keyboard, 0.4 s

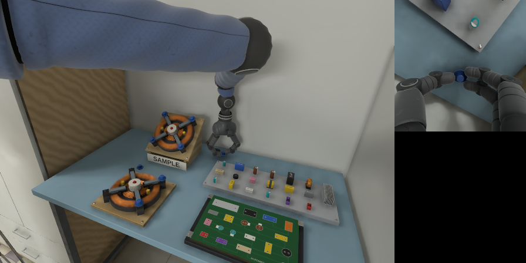R 130 564 926, 0 100 -1, -99 0 -13, 17, tips 0 -22 159, 15 18 160, -15 18 160. Base. Camera 583, 1 44 90, 100 -1 0

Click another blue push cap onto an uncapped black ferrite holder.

> r15 x15
